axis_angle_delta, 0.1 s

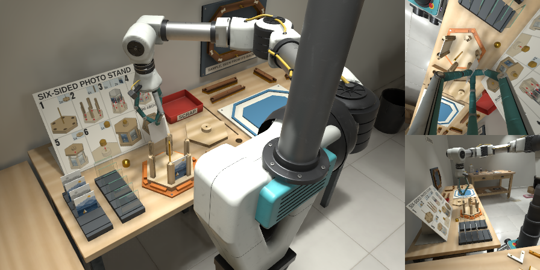R 599 -161 198, -1 -12 -99, 100 -4 0, 0, tips 0 -6 199, 4 3 199, -4 3 199. Camera -220 324 937, 59 -49 -64, -62 -78 3

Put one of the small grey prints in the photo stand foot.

position: 0.0 -0.4 -0.9; rotation: 1.00 -0.05 0.00 2.5; gripper: 1.6; thumb: 0.0 1.5 -0.6; index: -1.9 -1.2 -0.9; middle: 1.9 -1.1 -0.9
